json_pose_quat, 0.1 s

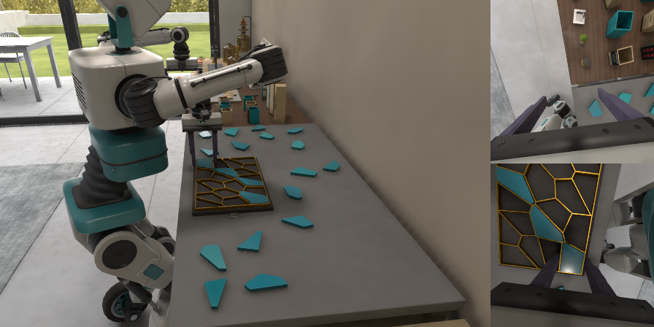R 274 -53 33, 0 0 -100, -90 43 0, 61. L 389 360 141, 0 0 -100, 90 -44 0, 128. Base. Camera -180 -1049 568, 47 76 -45, 85 -53 0
{"right": {"position": [0.274, -0.053, 0.033], "rotation": [0.001, -0.532, 0.847, 0.000], "gripper": 0.061}, "left": {"position": [0.389, 0.360, 0.141], "rotation": [0.001, -0.849, -0.529, 0.000], "gripper": 0.128}, "base": [0.000, 0.000, 0.000]}

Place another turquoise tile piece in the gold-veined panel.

{"right": {"position": [0.274, -0.053, 0.037], "gripper": 0.068}}
